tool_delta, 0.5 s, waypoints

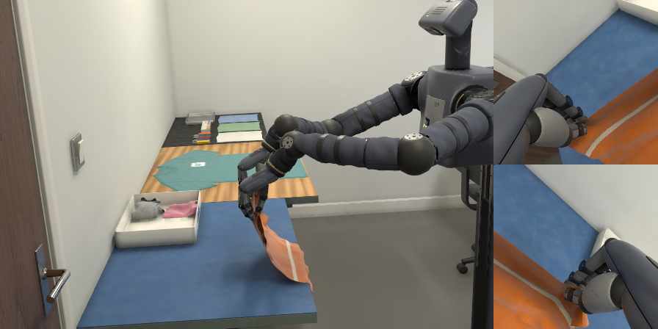R -16 547 1702, -5 100 -1, -99 -5 -11, 0, tips 15 38 125, 21 51 126, 4 48 126, -13 47 122, -27 49 109. L -12 548 1516, -5 100 1, 100 6 -6, 0, tips 15 -39 125, 21 -51 126, 4 -50 126, -13 -47 122, -28 -49 110. Base. Camera 748, -1 26 97, 100 6 0

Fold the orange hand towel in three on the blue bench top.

R492563549512500500500t502521492i499487495m500494497r500500500l500501500 L492437549489499500500t502479492i498512495m500506497r500500500l500500500 B501500500
